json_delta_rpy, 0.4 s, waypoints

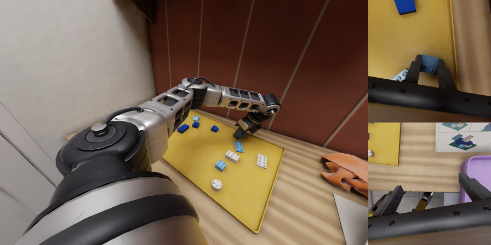R 327 -91 247, 27 22 -94, 64 -77 0, 110. L 547 383 25, 0 38 -92, 100 0 0, 31. Base. Head 62 34. Camera 81 78 418, 39 74 -56, 88 -47 0

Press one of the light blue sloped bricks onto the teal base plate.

{"right": {"position": {"x": 0.2, "y": 0.3, "z": 0.3}}, "left": {"position": {"x": 0.0, "y": 0.0, "z": 20.0}, "rotation": {"roll": 0.0, "pitch": 0.0, "yaw": 0.1}, "grip": 0.00}, "base": {"forward": 0.1, "left": 0.0, "turn_left": 0.0}}
